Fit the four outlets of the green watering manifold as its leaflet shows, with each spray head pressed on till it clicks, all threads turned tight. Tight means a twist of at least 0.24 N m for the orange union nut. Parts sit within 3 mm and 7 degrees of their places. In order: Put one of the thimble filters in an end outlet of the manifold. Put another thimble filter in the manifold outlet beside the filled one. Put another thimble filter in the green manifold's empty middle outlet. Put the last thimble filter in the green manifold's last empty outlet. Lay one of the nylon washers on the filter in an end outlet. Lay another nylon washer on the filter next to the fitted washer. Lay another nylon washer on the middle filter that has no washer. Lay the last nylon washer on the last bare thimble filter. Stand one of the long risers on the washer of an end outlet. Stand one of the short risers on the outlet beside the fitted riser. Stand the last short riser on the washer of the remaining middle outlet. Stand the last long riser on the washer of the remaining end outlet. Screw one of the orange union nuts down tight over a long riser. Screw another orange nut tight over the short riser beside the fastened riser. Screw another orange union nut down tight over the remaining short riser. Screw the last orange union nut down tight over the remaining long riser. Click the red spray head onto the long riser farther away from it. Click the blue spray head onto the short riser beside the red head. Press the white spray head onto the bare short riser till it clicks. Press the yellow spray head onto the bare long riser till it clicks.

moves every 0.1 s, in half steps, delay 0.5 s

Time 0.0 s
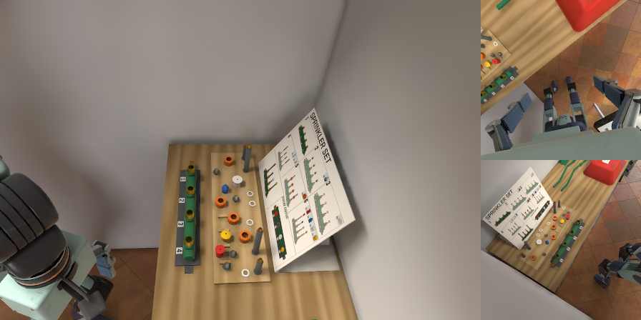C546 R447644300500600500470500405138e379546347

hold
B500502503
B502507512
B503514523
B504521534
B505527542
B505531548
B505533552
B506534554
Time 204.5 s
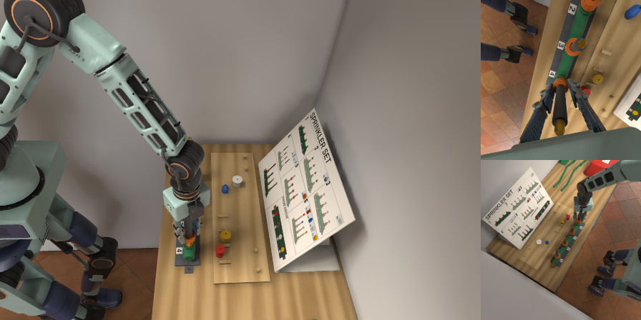C546 R480701374499600500579501562034e426563390

R501504502500612500500e506514543
R501504502499614498500
R501504502498614501500
R501504502498612501500
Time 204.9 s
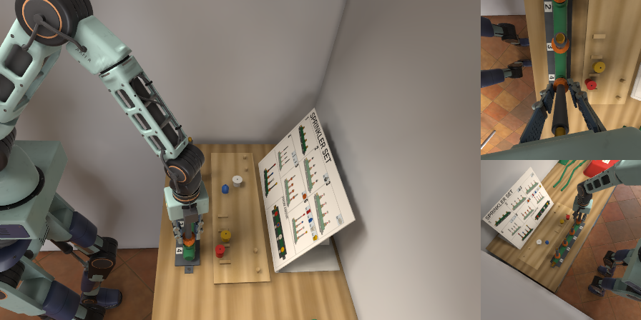C546 R479703374499600500598501522034e428565394

R501504502498612501500e505522548
R499504503500614500500
R499504503498614501500e504526550
R499504503498614501500
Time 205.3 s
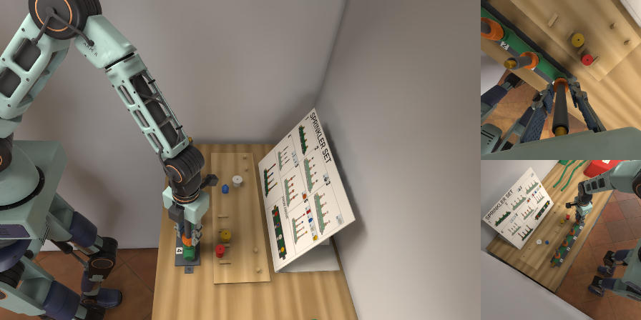C546 R479703374500600500581501441034e429567402

R499504503498614501500
R499504503498614501500e505532548
R499504503498614501500
R499504503498612501500e506538543
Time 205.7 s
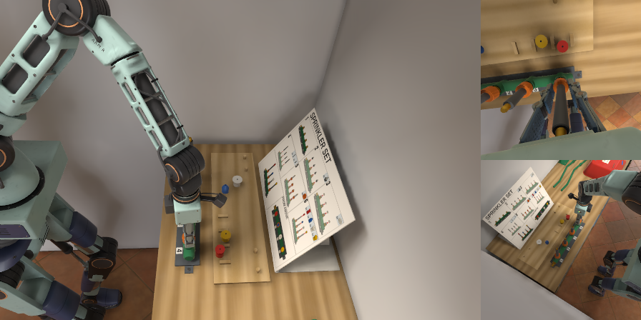C546 R480703374500600500509500400034e430571411

R499504503498614501500
R499504503498614501500e506540539
R499504503501612502500
R499504503500612500500e505538533
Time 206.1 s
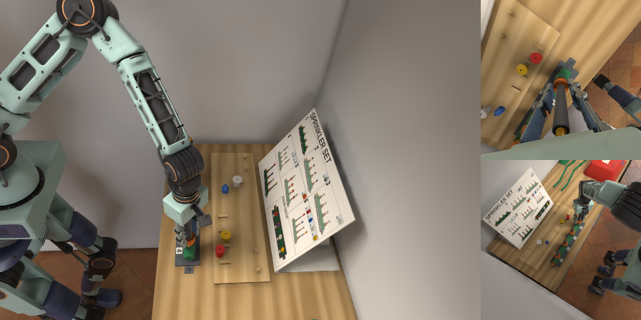C546 R480703374500600500432500427034e431576420

R499504503500614500500
R499504503501614502500e506540528
R499504503501614502500
R499504503498612501500
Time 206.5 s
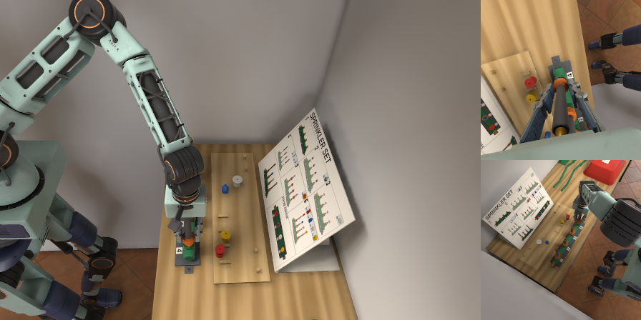C546 R480703374500600500400500503034e431583429

R499504503498614501500e502536525
R499504503500614500500
R499504503500614500500e504536520
R499504503500606500500
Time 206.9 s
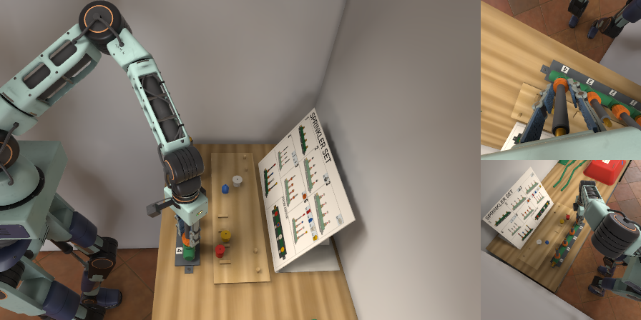C546 R480703374500600500436500577034e432591435

R499504503498566501500
R498504501501524502500
hold
hold
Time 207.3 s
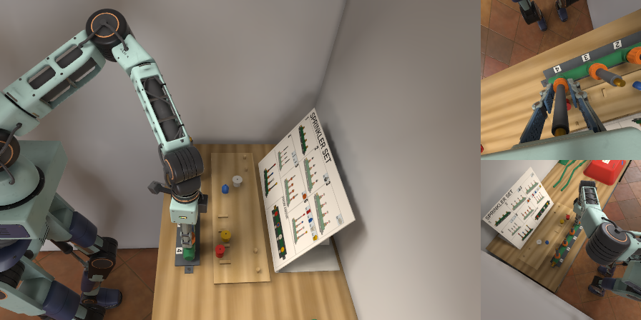C546 R480703374500600500526500597034e433599441

R499504503500500500512
R499502503500492500500
R499502503501454502500e498492496
R500498500501412502500
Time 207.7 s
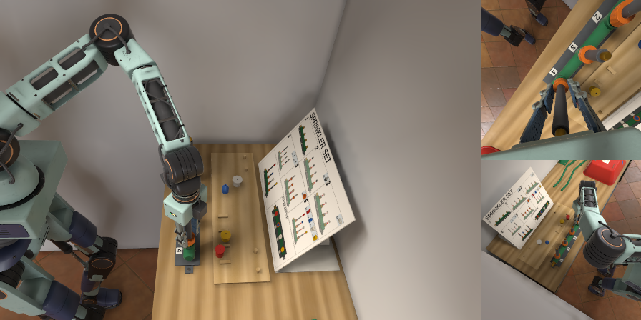C546 R480703374500600500553500585034e433601442

R500498500500392500500e498474486
R500500500500388500500
R500500500500388500500e498472481
R502500499502386499500
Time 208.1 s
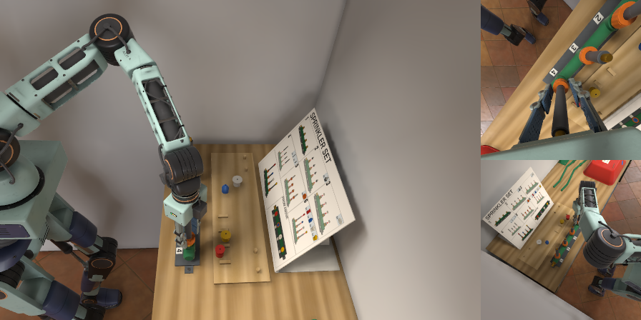C546 R479703374500600500547500588046e433601442

R500500500500388500500e497470477
R500498500500388500500
R498498501501390502500e498470475
R500500500501388502500
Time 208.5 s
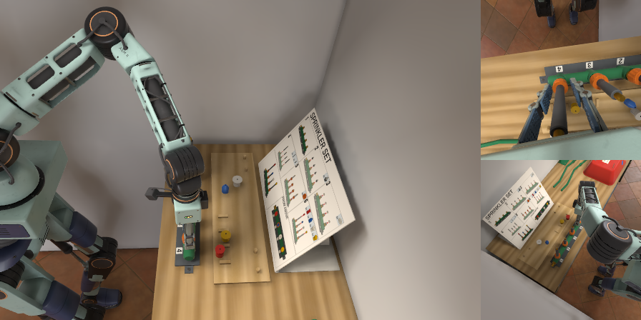C546 R480703374499600500469500595046e433596439

R500500500500388500500e497468468
R500500500502388499500
R500500500502388499500e497470467
R500500500500388500500
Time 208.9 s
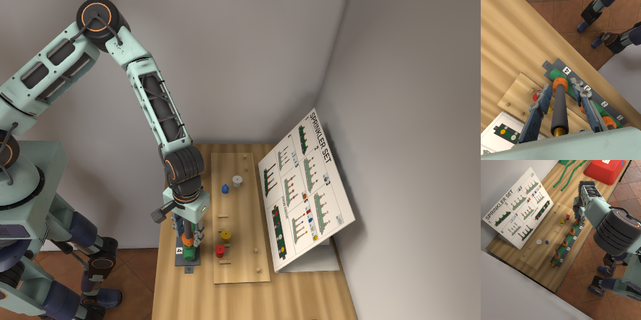C546 R479703374499600500404499530046e432587432

R500500500500388500500
R500498500500388500500
R502498499500388500500e497474462
R501500502501388502500
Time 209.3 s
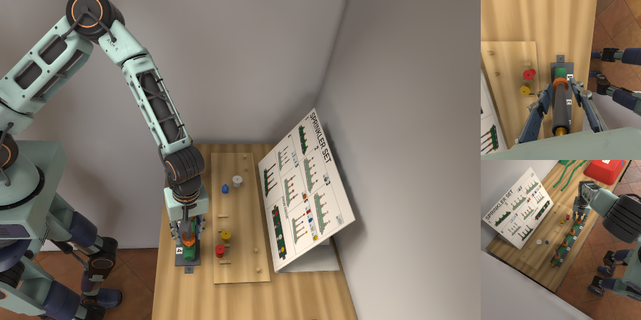C546 R480703374500600500410500457046e431581426

R500500500501388502500
R499500498500390500500e496480460
R500500500502388499500
R501500502500388500500
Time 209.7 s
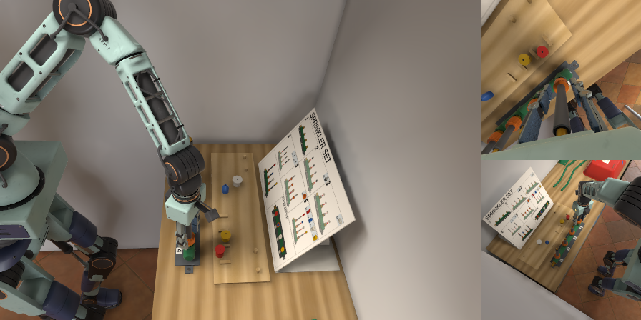C546 R479703374500600500473500404046e430575418

R502498499500388500500e495484463
R500498500500390500500
R500500500500388500500
R499500498501388502500e496490460
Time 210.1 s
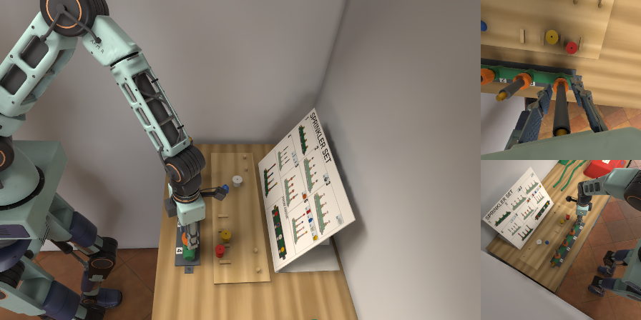C546 R479703374499600500554500416046e430570409

R500500500503388501500
R501500502502396499500
R500500500500436500500
R498500501500476500500
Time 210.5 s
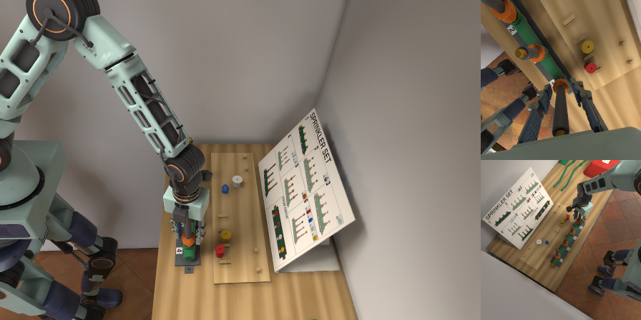C546 R480703374500600499600500495046e428566398

hold
hold
R500500500500502500460
R500500500500502500460
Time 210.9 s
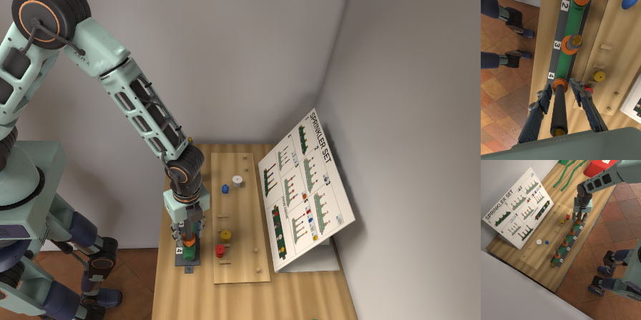C546 R480703374499600500581500558046e428565391

R500500500500502500460
R503500501500500500464e501500508
hold
hold
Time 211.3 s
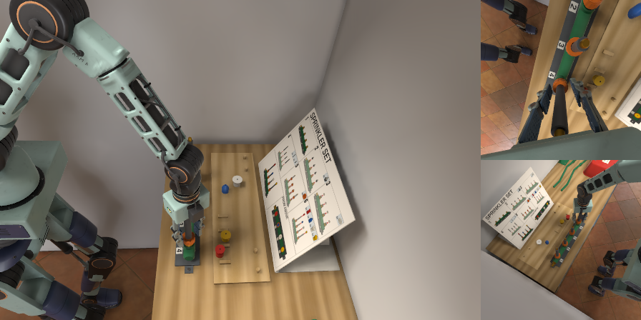C546 R479703374499600500578501562046e428564390

R503500501500508500500
R503500501500548500500
R503500501500590500500
R503500501500610500500e504510540
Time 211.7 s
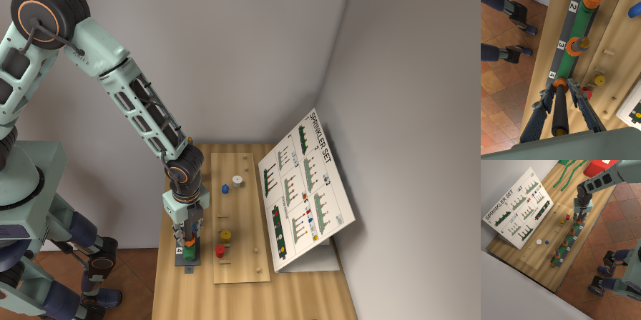C546 R479703374499600500579501562034e428564391

R500500500499612498500
R500500500498612501500
R500500500498614501500e505516546
R500500500498612501500
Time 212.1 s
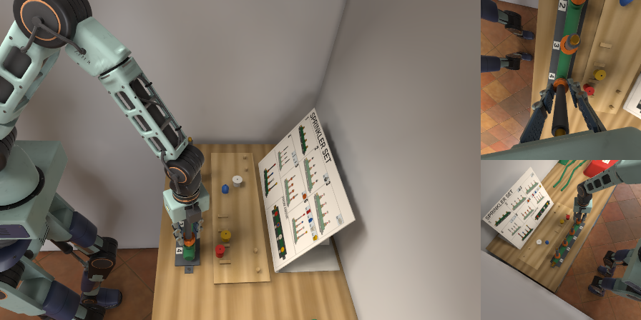C546 R479703374499600500591501541034e428565392

R500500500498612501500
R500502500500612500500e505520546
R498502501500610500500
R498502501498612501500
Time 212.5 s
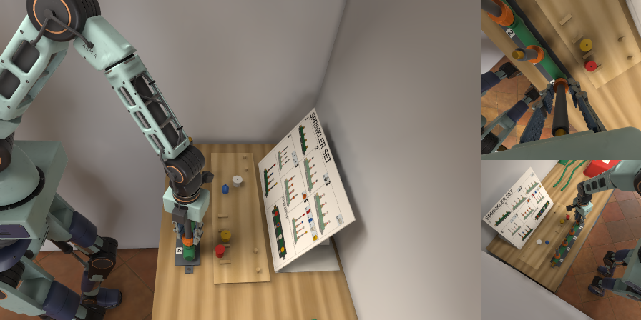C546 R480703374499600500591501459034e429567400

R498502501498612501500e505526546
R498502501498612501500
R498502501498612501500
R498502501498612501500e504534544
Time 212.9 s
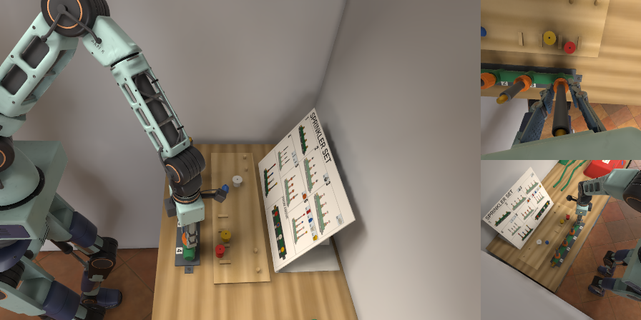C546 R480703374500600500529500404034e430570410

R499502503498610501500
R499502503498612501500e505538541
R499502503499612503500
R499502503499612503500e504538535
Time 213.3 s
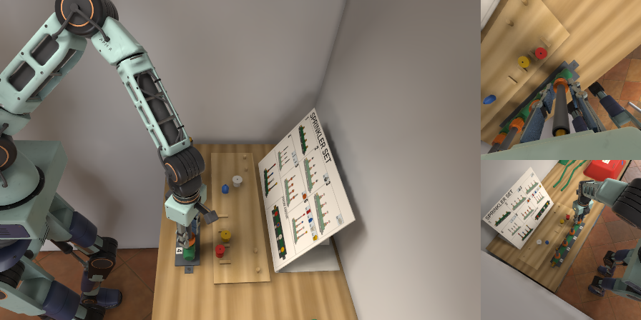C546 R480703374500600500448500415034e431576419

R499502503498612501500
R499502503498612501500e505538531
R501502502500612500500
R501502502500612500500e506536524
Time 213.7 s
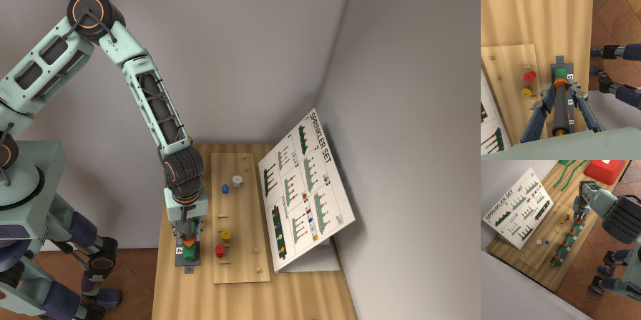C546 R480703374500600500402500483034e431582427

R501502502500614500500
R501502502500612500500e504534520
R501502502500612500500
R500502500500612500500e503532516
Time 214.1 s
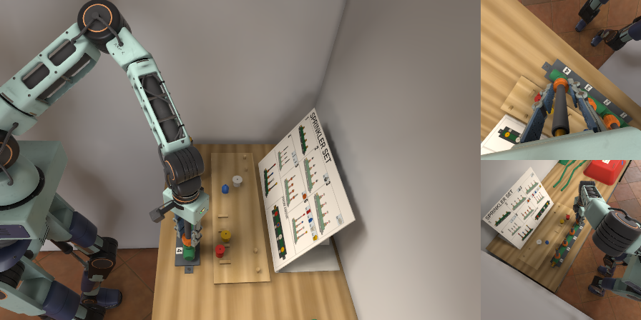C546 R480703374500600500422500562034e432590434

R500502500500604500500
R500502500500566500500
R500502500500524500500
hold
